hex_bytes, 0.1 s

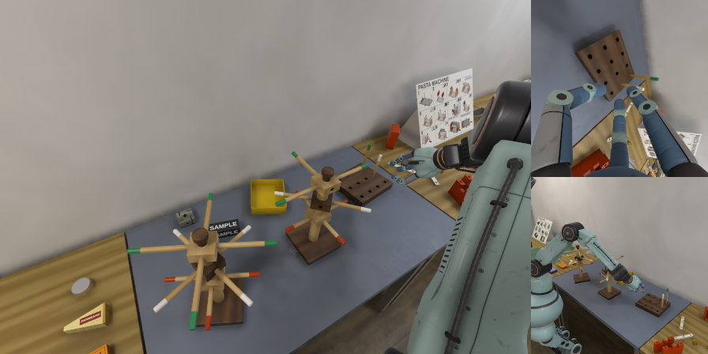R 442 535 631, -28 74 61, 42 -48 77, 29, tips 0 -30 145, 14 13 156, -15 8 156. Base. Head -29 42. Camera 730, 0 67 74, 100 0 0

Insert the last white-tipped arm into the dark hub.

7EA8568307BF89B88CCDA800800800800800800800800800800800800800800
